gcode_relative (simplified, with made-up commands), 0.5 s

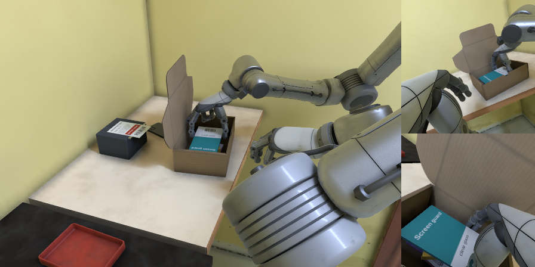R 642 -181 52, 0 10 -99, 99 14 1, 88, tips 10 -2 134, 26 102 135, 7 102 136, -11 47 60. L 410 17 126, 25 -31 -91, -97 -4 -26, 69, tips 12 -8 134, 26 -93 135, 6 -93 135, -11 -44 71. Base. Camera 378 637 544, 29 -82 -50, -94 -33 -1

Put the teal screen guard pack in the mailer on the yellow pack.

T1 G91 G1 X-0.3 Y0.4 Z22.9 A0.0 B0.0 C0.0 S88.4
T1 M100 (middle) 0.1 1.0 0.0
T2 G91 G1 X18.1 Y-12.2 Z-0.7 A0.1 B0.5 C1.0 S58.1
T2 M100 (thumb) 1.1 -6.5 0.7
T2 M100 (index) 0.0 6.8 0.0
T2 M100 (middle) 0.0 7.4 0.0
